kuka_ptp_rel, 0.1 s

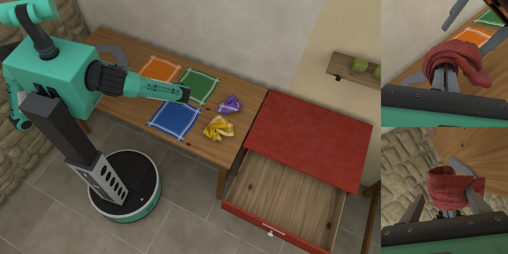R joints 38 33 -92 95 -143 -4 -69, 449 53 1000, 26 91 -33, -37 -22 -90, 80. L joints -27 14 -20 108 150 2 171, 430 124 993, 90 -37 -24, -43 -62 -65, 4. Torso joints 938. Base. Camera -537 -849 2385, 48 20 -85, 34 -94 -4

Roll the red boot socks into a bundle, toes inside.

R: PTP_REL {A1 0.29, A2 -0.24, A3 -0.13, A4 -0.24, A5 0.12, A6 0.00, A7 0.14}
L: GRIP(0.0)
